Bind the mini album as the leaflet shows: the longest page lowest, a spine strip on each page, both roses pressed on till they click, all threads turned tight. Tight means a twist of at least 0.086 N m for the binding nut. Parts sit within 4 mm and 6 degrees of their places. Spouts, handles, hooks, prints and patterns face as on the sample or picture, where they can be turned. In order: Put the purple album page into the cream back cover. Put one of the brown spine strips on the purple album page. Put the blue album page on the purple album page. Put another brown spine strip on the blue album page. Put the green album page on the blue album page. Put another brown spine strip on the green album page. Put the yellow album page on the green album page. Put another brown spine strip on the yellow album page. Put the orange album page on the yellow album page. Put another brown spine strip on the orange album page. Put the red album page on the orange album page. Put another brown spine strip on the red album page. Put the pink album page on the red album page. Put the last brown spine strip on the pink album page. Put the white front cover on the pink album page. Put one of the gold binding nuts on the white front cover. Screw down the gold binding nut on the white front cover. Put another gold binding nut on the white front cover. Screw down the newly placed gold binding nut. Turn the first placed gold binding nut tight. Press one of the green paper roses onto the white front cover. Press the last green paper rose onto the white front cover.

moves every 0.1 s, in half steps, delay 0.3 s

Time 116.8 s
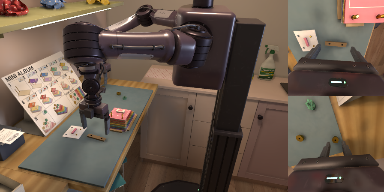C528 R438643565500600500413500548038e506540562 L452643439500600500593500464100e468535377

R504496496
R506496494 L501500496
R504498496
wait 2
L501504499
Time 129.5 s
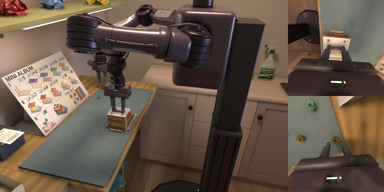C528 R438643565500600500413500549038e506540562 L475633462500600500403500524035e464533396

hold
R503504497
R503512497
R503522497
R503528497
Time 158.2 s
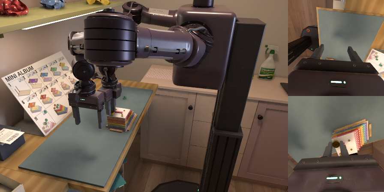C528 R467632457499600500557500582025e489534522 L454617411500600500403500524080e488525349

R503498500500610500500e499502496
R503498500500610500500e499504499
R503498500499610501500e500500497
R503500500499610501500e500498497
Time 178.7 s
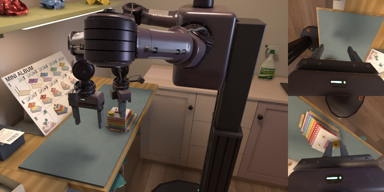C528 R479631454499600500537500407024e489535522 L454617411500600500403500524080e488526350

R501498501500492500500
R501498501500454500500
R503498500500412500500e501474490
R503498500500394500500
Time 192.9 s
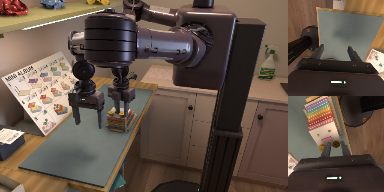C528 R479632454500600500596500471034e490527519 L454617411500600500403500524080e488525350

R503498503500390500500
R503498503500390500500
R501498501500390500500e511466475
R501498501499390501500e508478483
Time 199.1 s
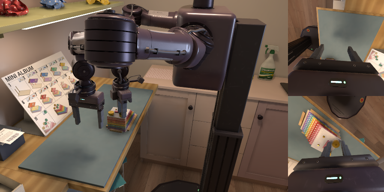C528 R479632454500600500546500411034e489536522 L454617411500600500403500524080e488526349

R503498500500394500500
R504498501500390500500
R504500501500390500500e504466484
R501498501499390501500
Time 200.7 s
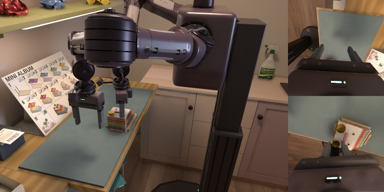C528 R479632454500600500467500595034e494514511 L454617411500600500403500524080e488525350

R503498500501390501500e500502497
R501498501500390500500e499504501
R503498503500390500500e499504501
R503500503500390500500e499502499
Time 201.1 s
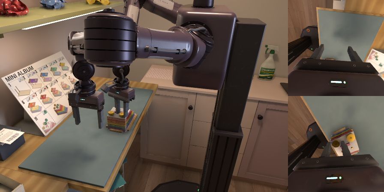C528 R479632454499600500412500548034e494514511 L454617411500600500403500524080e488526350

R501498501500390500500e499504499
R503498500500390500500e501498496
R503498500500390500500e501496496
R503498503500396500487
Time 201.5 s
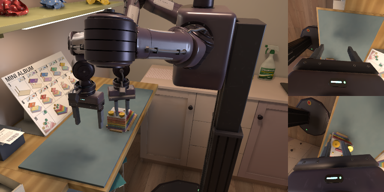C528 R479632454500600500410500457034e494514511 L454617411500600500403500524080e488526350

R503500503500436500500
R504500501500478500500
hold
hold
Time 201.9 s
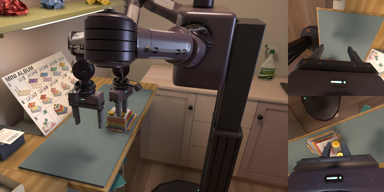C528 R479631454500600500466500406034e495511509 L454617411500600500403500524080e488525350

hold
R503498503500500500496
R503498503500508500500
R501498501500548500500
R501498501500588500500
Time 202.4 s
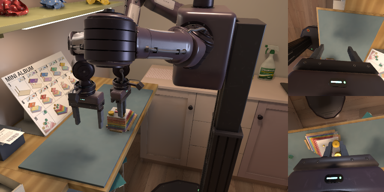C528 R479632454500600500470500405024e495511509 L454617411500600500403500524080e488526350

R503498500500606500500
R503498500500610500500
R503498500499610501500
R503498500499610501500
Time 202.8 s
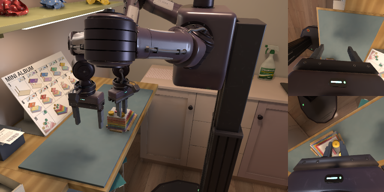C528 R479632454500600500431500428024e493515511 L454617411500600500403500524080e488526350

R503498500500610500500
R503498500499610499500
R501498501497610500500
R501500501499610501500
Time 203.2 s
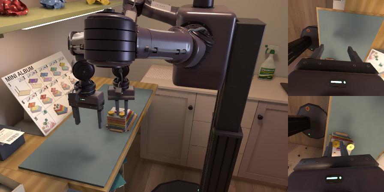C528 R479632454500600500401500514024e490525517 L454617411500600500403500524080e488526350

R501500501500610500500
R501498501500610500500e497522506
R501500501500610500500e500500500
R501500501500612500500e500500500
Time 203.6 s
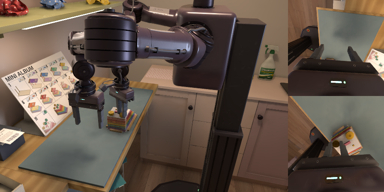C528 R479632454499600500437500577024e489531520 L454617411500600500403500524080e488526350

R503498503500610500500e500502500
R503498503500610500500e500494497
R503500503500610500500e500498497
R503500503500610500500e500500497
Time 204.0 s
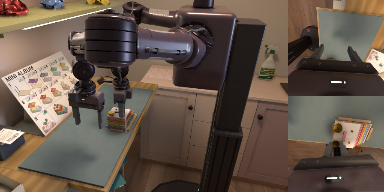C528 R479632454500600500516500599024e489534521 L454617411500600500403500524080e488526350

R503500503500610500500e500502500
R501500501500612500500e499504499
R503498503500612500500e499506501
R503500503500610500500e500500497
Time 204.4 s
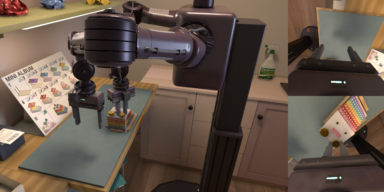C528 R479632454500600500589500545024e489533521 L454617411500600500403500524080e488526350

R504500501500612500500e500500497
R504498501500612500500e500496497
R504500501500612500500e499506501
R503500500500604500510
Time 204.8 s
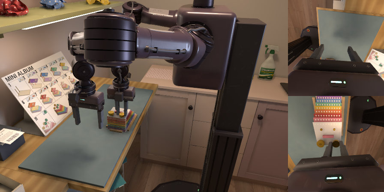C528 R479632454500600500596500473024e489533521 L454617411500600500403500524080e488525350

R503500500499564499500
R504498501499522499500
hold
R503500500499502501500
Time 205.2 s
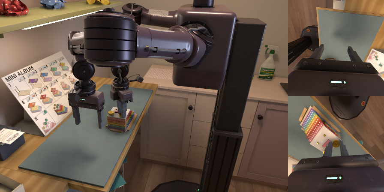C528 R479632454500600500548500412025e489536522 L454617411500600500403500524080e488525350

R501500501
R501498501500492500500
R501498501500456500500e501480490
R501498501501418501500
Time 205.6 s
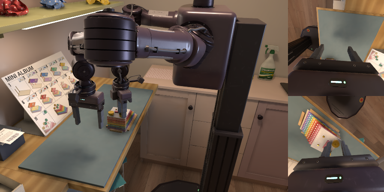C528 R479632454500600499546500411034e489536522 L454617411500600500403500524080e488525350

R504496501501400501500
R504496501500398500500
R503500503500398500500e504466484
R501500501500398500500
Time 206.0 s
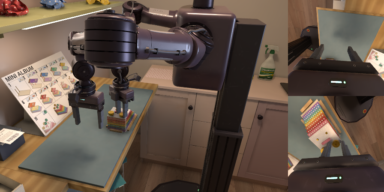C528 R479632454499600500579501438034e489533521 L454617411500600500403500524080e488526349

R501498501500398500500
R501498501500404500487
R501498501499440501500
R504498501
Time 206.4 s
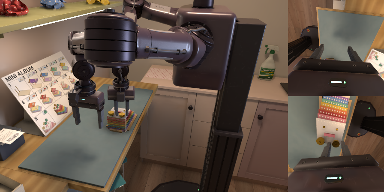C528 R479632454500600500599500512034e490526518 L454617411500600500403500524080e488526350

R503498503500498500500
hold
hold
R503498503500502500495
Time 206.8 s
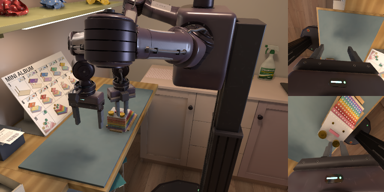C528 R479632454500600499589501547025e491522517 L454617411500600500403500524080e488526350

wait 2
R503498503500514500500
R503498503500528500500e499504499
R504498501500534500504
R504498501500534500500
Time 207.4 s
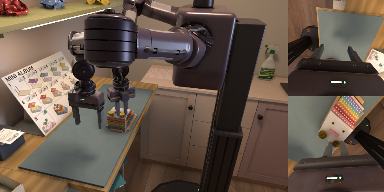C528 R479632454500600499590500543025e491523517 L454617411500600500403500524080e488526350

R503498500500534500500
R504498501500532500500
R503498503500532500500
R504498501500532500500
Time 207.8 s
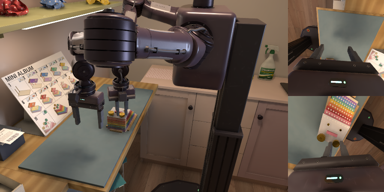C528 R479632454500600500597500522025e491524517 L454617411500600500403500524080e488525350

R504498501500532500500
R501500501500532500500
R501500501500532500500
R501500501500530500500
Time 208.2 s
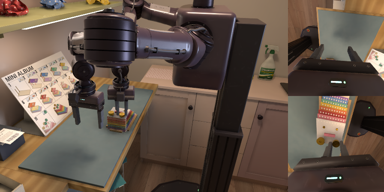C528 R479631454500600500600500498025e490526519 L454617411500600500403500524080e488525350

R501498501500518500500
hold
hold
hold
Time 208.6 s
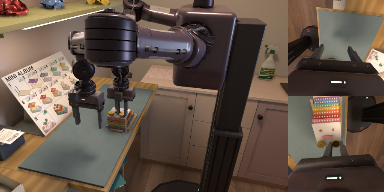C528 R479632454500600500597500475024e490529520 L454617411500600500403500524080e488526350

R504500501499516501500e500500497
R504500501499530501500
R504498501500534500500
R504498501500534500500
R503500500500536500500
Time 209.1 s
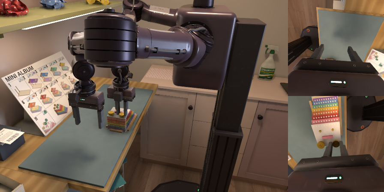C528 R479632454499600500595501468024e490529520 L454617411500600500403500524080e488525350

R503500500500534500500
R504500501500520500500
hold
hold
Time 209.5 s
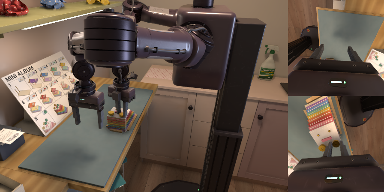C528 R479632454499600500585501448025e489531521 L454617411500600500403500524080e488525350

R504498501500502500510
R504498501500502500508
hold
hold
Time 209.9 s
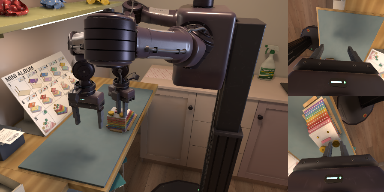C528 R479632454499600500580501440025e489532521 L454617411500600500403500524080e488525350

R501500501
hold
R501498501
R501490501
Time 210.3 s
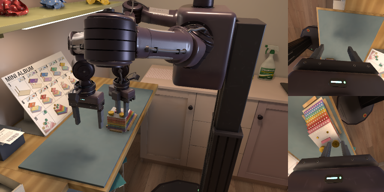C528 R479632454499600500580501440033e489532521 L454617411500600500403500524080e488525350

R500482503500502500500
R493486504500516500500
R480494508500536500500
R463500511499560499500e500510506
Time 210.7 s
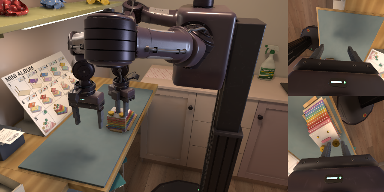C528 R479630454499600500580501440033e489532521 L454617411500600500403500524080e488525350

R452500514499574499500
R458498514500568500500
R470498510501550501500
R486504506500528503500
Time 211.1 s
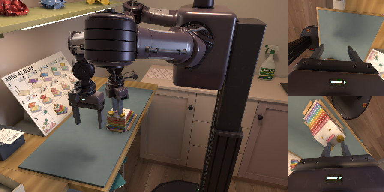C528 R473629456500600500555500416033e489533522 L454617411500600500403500524080e488526350

R497510503499510501500
R501510501
R503508503500500500488
hold
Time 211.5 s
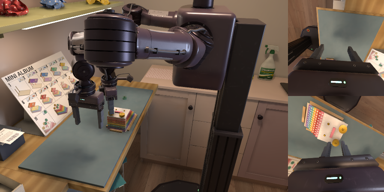C528 R467630457500600500525500403033e489536523 L454617411500600500403500524080e488526349

hold
hold
hold
hold
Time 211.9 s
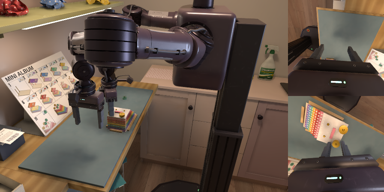C528 R467632457500600500525500403032e489537523 L454617411500600500403500524080e488526349

hold
R503498500500500500493
R503498500500500500504
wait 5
R503498500500452500500
R503498500500406500500e501468487
R503498500499392501500
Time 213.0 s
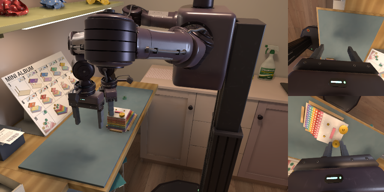C528 R467632457500600500525500403025e489537523 L454617411500600500403500524080e488526349

R503498500500390503500
R503498500501388501500
R503498503501388501500e504464479
R503498503500390500500
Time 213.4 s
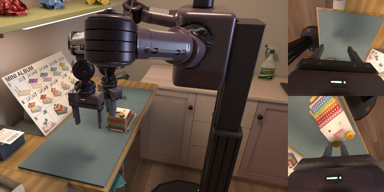C528 R467632457500600500586500448025e490530521 L454617411500600500403500524080e488526349

R503498503500390500500
R503498503500390503500e508464475
R503498503501390501500
R503498503501390501500
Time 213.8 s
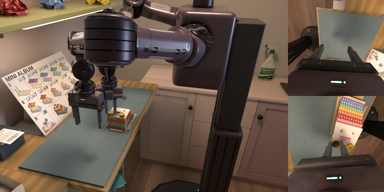C528 R467632457500600500598500520025e490525518 L454617411500600500403500524080e488525349

R503498503500390500500e504488490
R503498503500390500500e500502497
R503498503500390500500e499504499
R503498503500388500500e497506500
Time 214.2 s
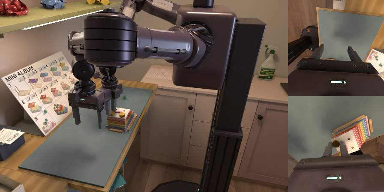C528 R467632457499600500550500587025e492517513 L454617411500600500403500524080e488525350

R503498503500388500500e499504499
R503498503500390500500e500502497
R503498503501390501500e500502497
R503498503501390501500e500500494
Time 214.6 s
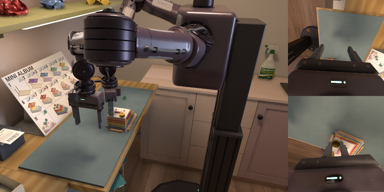C528 R467632457500600500458500591025e492517513 L454617411500600500403500524080e488525350

R501498501500390500500e500500497
R501498501500388500500e497506500
R503498503499388501500e499504499
R503498503500390500500e501496496
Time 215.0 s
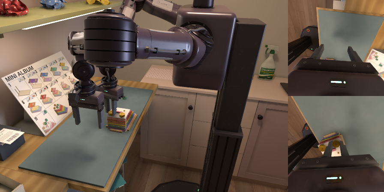C528 R467632457500600500408500539025e493517513 L454617411500600500403500524080e488526350

R503498503501390501500e500500494
R503498500501390501500
R503498500500398500500
R501498501500436500500
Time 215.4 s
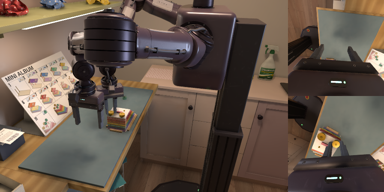C528 R467632457500600500415500447025e493516513 L454617411500600500403500524080e488525350

R501498501500478500500
hold
hold
R501498501500546500500
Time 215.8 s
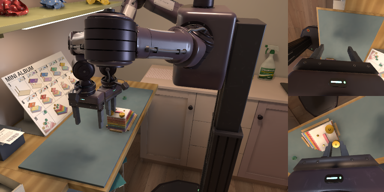C528 R467632457500600500450500413025e494513509 L454617411500600500403500524080e488525350

R503498500500592500500
R503498500499608501500
R501498501499608501500
R501498501500608500500
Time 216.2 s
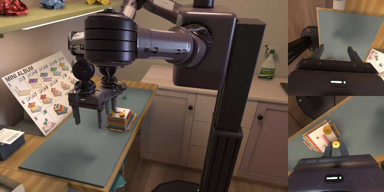C528 R467632457500600500424500435025e493516512 L454617411500600500403500524080e488526350

R504498501500608500500
R504498501499608501500
R501498501499608501500
R501500501499608499500
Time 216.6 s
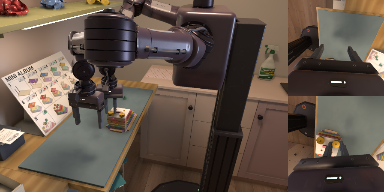C528 R467632457500600500400500502025e491522516 L454617411500600500403500524080e488526350

R503498500499610499500
R504498501500608500500
R504498501500608500500e499514504
R503498503500608500500e500502500
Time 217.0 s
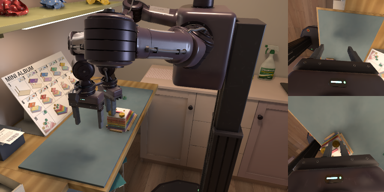C528 R467632457500600500434500575025e490530520 L454617411500600500403500524080e488525350

R504498501500608500500e500500497
R504498501500608500500e499508499
R503498500500608500500e499502496
R501500501500610500500e499504496
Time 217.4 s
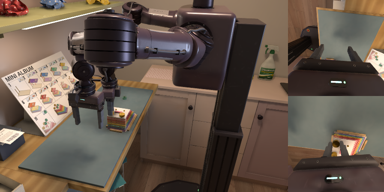C528 R467632457500600500511500599025e489534522 L454617411500600500403500524080e488526349

R503498500500610500500e500498497
R503498500499608501500e500500500
R503498500499608501500e500500500
R501500501499608499500e500496497
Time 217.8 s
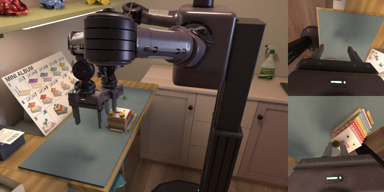C528 R467632457500600500581500558025e489535522 L454617411500600500403500524080e488525350

R501498501499608499500e500500500
R504498501500608500500e500502500
R504498501500610500500e499508499
R504498501500610500500e499502496
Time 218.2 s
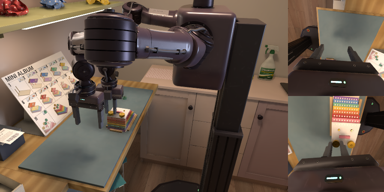C528 R467632457500600500598500480025e489534522 L454617411500600500403500524080e488526350

R501500501500600500510e500500500
R501498501499562501508
R501498501500522500500
hold
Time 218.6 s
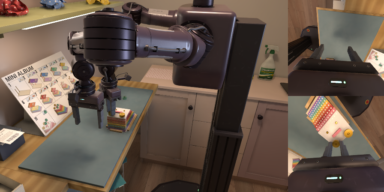C528 R467632457500600500552500414025e489534522 L454617411500600500403500524080e488525350

hold
hold
R503500503499492501500 L504498501
R503500503499456501500
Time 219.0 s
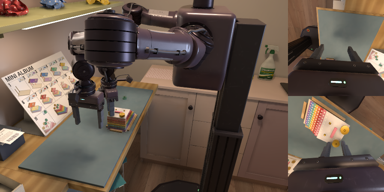C528 R466632457500600500535500406033e489535522 L454617411500600500403500524080e488526349

R503498503500418500500
R504498501500402500500e501470482
R503498500500398500500
R503498500501398501500
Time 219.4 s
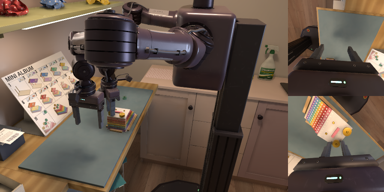C528 R467632457500600500563500423033e489533522 L454617411500600500403500524080e488526349

R503498503501398501500e506466480
R503498503500398500500
R501498501500398500500
R503498500500396500500e508466480
